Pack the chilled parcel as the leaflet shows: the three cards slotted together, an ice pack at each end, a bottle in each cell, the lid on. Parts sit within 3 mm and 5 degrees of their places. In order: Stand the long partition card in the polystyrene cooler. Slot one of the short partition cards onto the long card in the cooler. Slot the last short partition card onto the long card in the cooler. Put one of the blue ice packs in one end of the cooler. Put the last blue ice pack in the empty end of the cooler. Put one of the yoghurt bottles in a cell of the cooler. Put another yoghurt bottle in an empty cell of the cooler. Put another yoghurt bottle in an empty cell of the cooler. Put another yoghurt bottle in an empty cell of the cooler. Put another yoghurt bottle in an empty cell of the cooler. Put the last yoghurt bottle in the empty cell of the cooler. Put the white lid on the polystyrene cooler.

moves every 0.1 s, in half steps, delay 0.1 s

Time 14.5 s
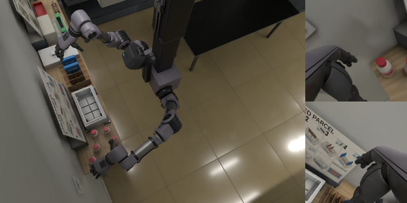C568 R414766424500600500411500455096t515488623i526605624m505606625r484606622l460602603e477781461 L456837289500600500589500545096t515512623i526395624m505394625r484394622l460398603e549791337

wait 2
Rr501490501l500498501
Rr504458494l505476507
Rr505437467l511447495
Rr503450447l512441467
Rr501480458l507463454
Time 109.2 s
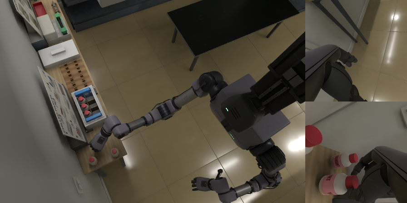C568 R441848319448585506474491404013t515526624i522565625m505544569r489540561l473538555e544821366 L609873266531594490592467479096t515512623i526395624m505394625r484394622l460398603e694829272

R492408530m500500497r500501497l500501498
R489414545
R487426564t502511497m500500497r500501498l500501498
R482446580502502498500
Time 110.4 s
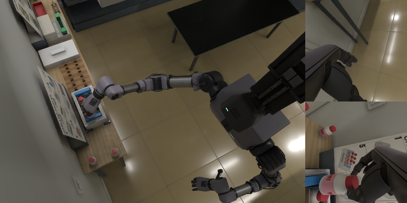C568 R431820367449585508471491405014t515526624i522565625m505545563r488543555l472540551e533808408 L609873266531594490592467479096t515512623i526395624m505394625r484394622l460398603e694829272

R478504597
R481512592500502500500
R483522583
R486530567500502500500
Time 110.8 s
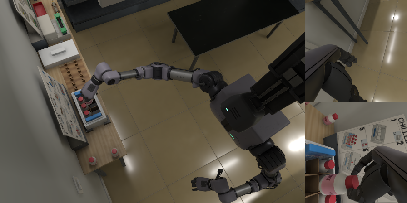C568 R426821389449586508470491405014t515526624i522565625m505545563r488543555l472540551e533799422 L609873266531594490592467479096t515512623i526395624m505394625r484394622l460398603e694829272

R490532541
R496524519
R499510506
hold
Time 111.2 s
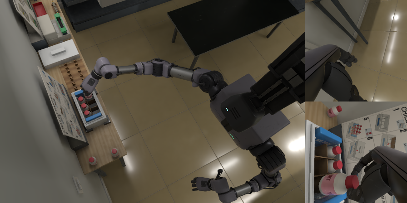C568 R424827399449586508469491405014t515526624i522565625m505545563r488543555l472540551e534797425 L609873266531594490592467479096t515512623i526395624m505394625r484394622l460398603e694829272

hold
hold
R498512500498502500500
R498526500496502501500
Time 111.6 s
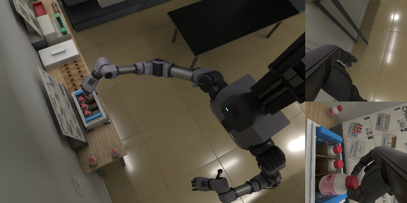C568 R424828399449585509469491405014t515526624i522565625m505545563r488543555l472540551e534797425 L609873266531594490592467479096t515512623i526395624m505394625r484394622l460398603e694829272

R500532500
R500530500
R500536500
R500544500
